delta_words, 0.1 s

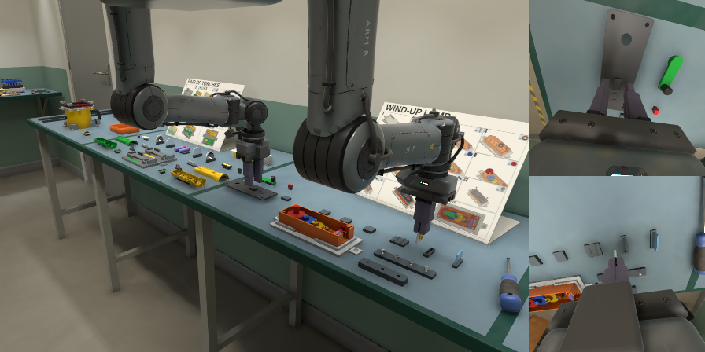R 344 380 740, 0 100 0, 71 0 -71, 3. L -31 401 1084, 0 100 0, 70 0 71, 28. Base. Camera 1245, 0 34 94, 100 0 0

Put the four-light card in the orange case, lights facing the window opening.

R left 47 up 19 away 9 tipaway 0 close 3 L right 0
